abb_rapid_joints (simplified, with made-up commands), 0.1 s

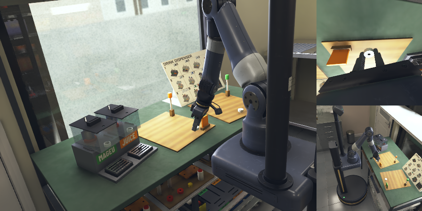R joints 15 42 116 68 13 -103, 439 -52 57, 32 13 -94, -38 92 0, 28. Torso joints 586. Base. Camera -348 718 620, 75 -55 -37, -62 -77 -13
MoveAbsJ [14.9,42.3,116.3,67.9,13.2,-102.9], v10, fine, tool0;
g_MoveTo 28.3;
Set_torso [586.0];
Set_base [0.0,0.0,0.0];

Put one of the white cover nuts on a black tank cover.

MoveAbsJ [11.8,34.9,116.3,44.9,17.6,-79.5], v1000, fine, tool0;
g_MoveTo 0.2;
Set_base [0.0,0.1,0.0];
